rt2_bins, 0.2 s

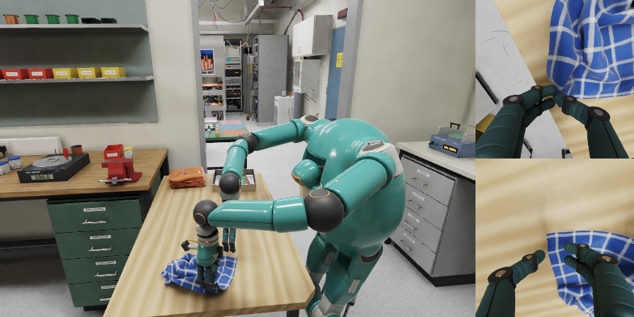R 464 102 70, 1 2 -100, 34 94 3, 28, tips 0 -24 145, 12 22 147, -12 22 146. L 553 261 64, 0 0 -100, -50 -86 0, 0, tips 0 7 142, 12 -6 144, -12 -6 144. Base. Camera 585 909 668, -17 -93 -32, -98 19 -2

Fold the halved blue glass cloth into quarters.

0 131 135 121 128 129 130 198 128 128 128 128 128 128 128 128 128 128 127 127 128 128 128 255 128 128 128 128 128 128 128 128 128 128 128 128
